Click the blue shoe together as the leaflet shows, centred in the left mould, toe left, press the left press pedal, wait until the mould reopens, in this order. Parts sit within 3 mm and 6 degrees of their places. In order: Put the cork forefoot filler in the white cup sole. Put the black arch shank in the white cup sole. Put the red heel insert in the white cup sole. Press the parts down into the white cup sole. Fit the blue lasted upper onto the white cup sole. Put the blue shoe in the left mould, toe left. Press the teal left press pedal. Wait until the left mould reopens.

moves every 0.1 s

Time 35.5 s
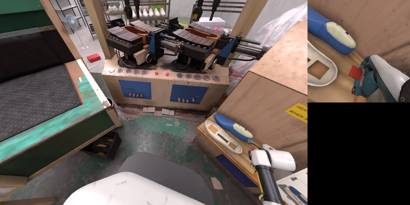C551 R654675289508599491579499561019t517523607i518569608m506544563r490541557l479540552e588621210 E519550

R459501521493501495500
R466503522494500496500m500501500r500502499l500501499
R473506520495500497500
R481507515
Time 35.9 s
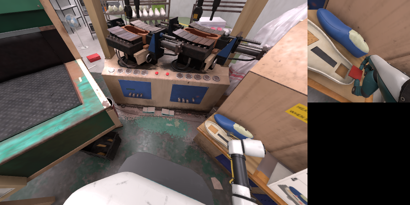C551 R639677297514597482580500560019t517523607i518569608m506545563r490542556l478541551e573630221 E519550

R488508511499500499500
R493506508
R496502503
hold
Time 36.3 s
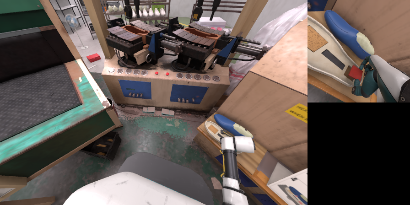C551 R636680300515597481580500560019t517523607i518569608m506545563r490543556l478542551e569631225 E519550

hold
hold
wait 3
R499501500500501498500
R498503501501501495500
